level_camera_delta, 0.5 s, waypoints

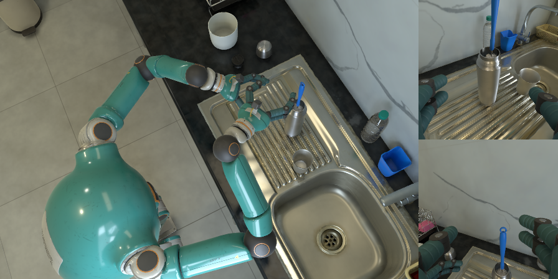R 86 1079 552, 60 17 78, 79 0 -61, 79, tips 0 -49 145, 12 47 147, -12 48 147. L 50 1283 632, 87 47 -14, -17 1 -99, 105, tips 0 62 145, 12 -60 147, -12 -61 147. Camera 1519, -9 93 35, 100 10 0

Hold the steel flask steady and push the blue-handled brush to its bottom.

done
